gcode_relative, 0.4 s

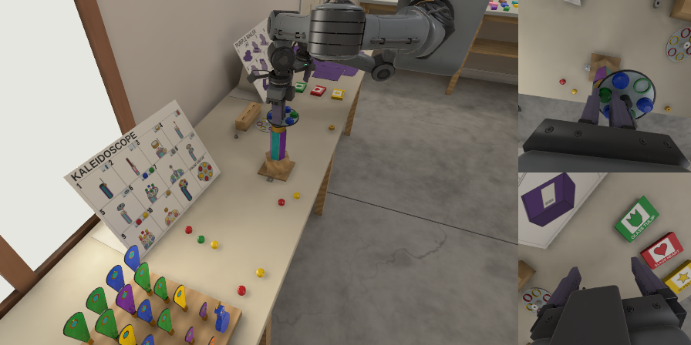R 480 -203 93, 16 -9 -98, -56 -83 -1, 94. L 390 319 219, 0 -1 -100, -1 -100 1, 20. Base. Camera 106 1159 778, 29 -68 -67, -92 -38 -1

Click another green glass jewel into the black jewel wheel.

T2 G91 G1 X0.0 Y0.0 Z7.1 A-0.1 B-0.1 C0.0 S35.5
